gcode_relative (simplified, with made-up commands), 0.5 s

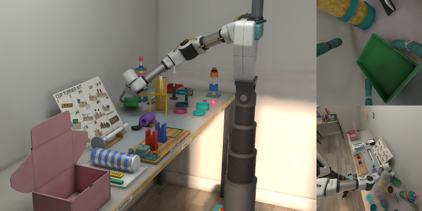R 762 -415 70, 28 -73 -62, -21 59 -78, 106, tips 0 -67 199, 49 26 200, -49 27 200. Base. Camera -274 2149 869, 30 -91 -30, -95 -32 0

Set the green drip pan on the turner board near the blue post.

G91 G1 X-31.1 Y32.1 Z57.5 A20.3 B-10.9 C-19.0 S91.6
